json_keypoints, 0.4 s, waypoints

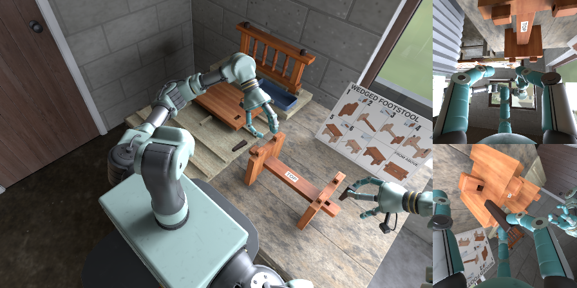R 534 -249 1048, 1 77 -64, 3 64 77, 70, tips 0 -102 136, 14 4 143, -13 3 142. L 490 73 1118, -16 -75 -64, 91 15 -40, 44, tips 0 30 147, 26 -15 147, -26 -15 146. Base. Camera -78 -211 1790, 46 43 -78, 70 -71 2
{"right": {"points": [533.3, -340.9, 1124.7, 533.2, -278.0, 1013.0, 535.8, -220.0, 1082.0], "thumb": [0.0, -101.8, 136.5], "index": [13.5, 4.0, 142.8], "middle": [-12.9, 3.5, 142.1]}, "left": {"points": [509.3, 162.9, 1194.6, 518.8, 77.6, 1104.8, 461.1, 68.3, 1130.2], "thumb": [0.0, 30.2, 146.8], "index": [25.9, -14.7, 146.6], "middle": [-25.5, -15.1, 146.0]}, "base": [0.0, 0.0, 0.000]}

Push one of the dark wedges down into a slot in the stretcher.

{"right": {"points": [532.8, -331.2, 1075.0, 533.2, -263.9, 968.6, 534.8, -215.1, 1026.6], "thumb": [0.0, -101.0, 137.1], "index": [-3.3, 1.4, 134.1], "middle": [2.8, 1.4, 133.7]}, "left": {"points": [509.6, 163.4, 1194.4, 519.0, 78.1, 1104.8, 461.6, 68.8, 1130.0], "thumb": [0.0, 30.1, 146.8], "index": [25.4, -14.7, 146.5], "middle": [-25.6, -15.2, 146.1]}, "base": [0.0, -0.2, 0.000]}
